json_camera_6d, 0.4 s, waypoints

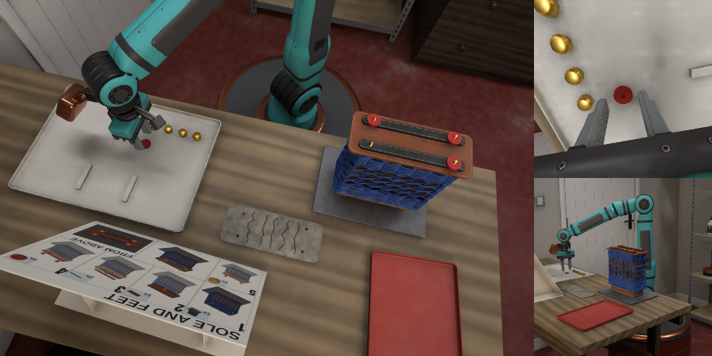R -314 -101 892, -4 40 91, -24 88 -40, 39. Base. Camera 826, 5 -40 -91
{"arm": {"position": [-0.314, -0.101, 0.892], "rotation": [0.969, 0.240, -0.059, -0.243, 0.883, -0.402], "gripper": 0.039}, "base": [0.000, 0.000, 0.000]}

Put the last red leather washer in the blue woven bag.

{"arm": {"position": [-0.316, -0.093, 0.911], "rotation": [0.969, 0.240, -0.059, -0.243, 0.883, -0.402], "gripper": 0.039}, "base": [0.000, 0.000, 0.000]}
